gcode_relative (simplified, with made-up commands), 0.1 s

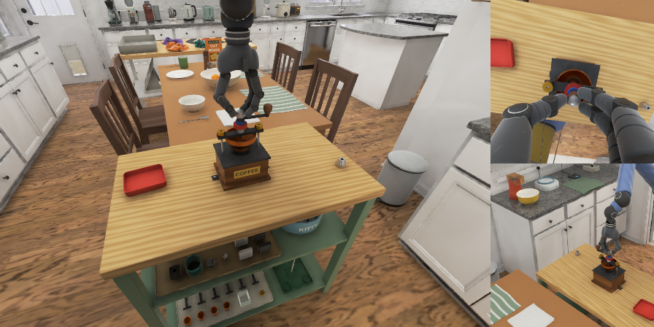R 761 -15 241, 0 0 -100, 37 -93 0, 18, tips 0 -21 174, 15 18 176, -15 23 178. Base. Head -3 38. Camera 142 -6 526, 79 -3 -62, -4 -100 0

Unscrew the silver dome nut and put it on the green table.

G91 G1 X0.6 Y0.0 Z-0.5 A-0.4 B0.0 C-11.2 S18.6
